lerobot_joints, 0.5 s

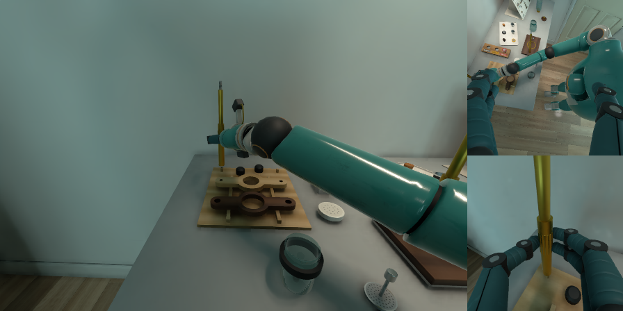R joints 47 17 -28 77 -4 -31 125, 708 -57 882, 91 29 -28, 30 -95 1, 12, tips 0 -14 145, 12 14 147, -12 15 147. L joints 112 55 -29 77 -49 107 -101, 380 85 1381, -16 -67 -72, -98 5 17, 126, tips 0 75 145, 12 -74 147, -12 -74 147. Torso joints 468. Base. Head -9 24. Camera 199 -14 1052, 90 -14 -41, -15 -99 0
{"right_j1.pos": 47.3, "right_j2.pos": 16.9, "right_j3.pos": -27.5, "right_j4.pos": 77.0, "right_j5.pos": -3.9, "right_j6.pos": -31.4, "right_j7.pos": 125.4, "right_grip.pos": 9, "right_thumb_x.pos": 0.0, "right_thumb_y.pos": -14.0, "right_thumb_z.pos": 145.4, "right_index_x.pos": 11.5, "right_index_y.pos": 14.5, "right_index_z.pos": 146.9, "right_middle_x.pos": -11.5, "right_middle_y.pos": 15.2, "right_middle_z.pos": 146.6, "left_j1.pos": 111.8, "left_j2.pos": 54.8, "left_j3.pos": -28.7, "left_j4.pos": 76.9, "left_j5.pos": -48.8, "left_j6.pos": 106.8, "left_j7.pos": -100.6, "left_grip.pos": 100, "left_thumb_x.pos": 0.0, "left_thumb_y.pos": 75.1, "left_thumb_z.pos": 145.4, "left_index_x.pos": 11.5, "left_index_y.pos": -74.1, "left_index_z.pos": 146.5, "left_middle_x.pos": -11.5, "left_middle_y.pos": -74.1, "left_middle_z.pos": 146.5, "t1.pos": 468.3, "forward.pos": 0.0, "left.pos": 0.0, "turn_left.pos": 0.0, "pan.pos": -8.6, "tilt.pos": 24.0}

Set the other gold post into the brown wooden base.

{"right_j1.pos": 47.0, "right_j2.pos": 19.8, "right_j3.pos": -27.6, "right_j4.pos": 98.7, "right_j5.pos": -0.9, "right_j6.pos": -53.5, "right_j7.pos": 125.1, "right_grip.pos": 0, "right_thumb_x.pos": 0.0, "right_thumb_y.pos": 3.0, "right_thumb_z.pos": 137.6, "right_index_x.pos": 11.5, "right_index_y.pos": -0.5, "right_index_z.pos": 141.0, "right_middle_x.pos": -11.5, "right_middle_y.pos": 2.7, "right_middle_z.pos": 141.7, "left_j1.pos": 111.7, "left_j2.pos": 54.8, "left_j3.pos": -28.7, "left_j4.pos": 77.0, "left_j5.pos": -48.8, "left_j6.pos": 106.8, "left_j7.pos": -100.6, "left_grip.pos": 100, "left_thumb_x.pos": 0.0, "left_thumb_y.pos": 75.2, "left_thumb_z.pos": 145.4, "left_index_x.pos": 11.5, "left_index_y.pos": -74.1, "left_index_z.pos": 146.5, "left_middle_x.pos": -11.5, "left_middle_y.pos": -74.1, "left_middle_z.pos": 146.5, "t1.pos": 468.5, "forward.pos": -0.2, "left.pos": -0.3, "turn_left.pos": 0.0, "pan.pos": -8.6, "tilt.pos": 24.0}
